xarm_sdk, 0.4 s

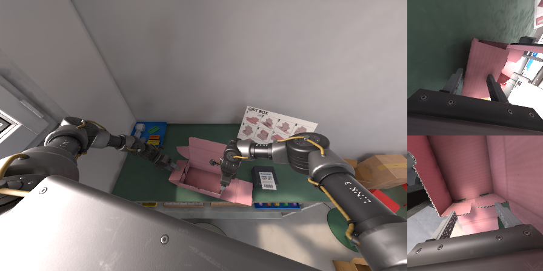R 428 -7 876, 1 1 -100, 100 1 1, 87. L 417 293 849, 1 -71 -70, 2 -70 71, 55. Base. Camera 120 23 1626, 60 18 -78, 29 -96 0
right.set_servo_cartesian([427.9, -7.1, 875.8, 179.6, -0.5, 90.5])
right.set_gripper_position(673)
left.set_servo_cartesian([416.6, 292.8, 849.4, 134.7, 0.3, 1.2])
left.set_gripper_position(424)
base.move(0.0, 0.0, 0.0)

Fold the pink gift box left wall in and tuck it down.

right.set_servo_cartesian([426.6, -9.8, 863.8, 180.1, -0.2, 90.5])
right.set_gripper_position(681)
left.set_servo_cartesian([419.2, 277.2, 863.5, 144.2, 0.2, 0.9])
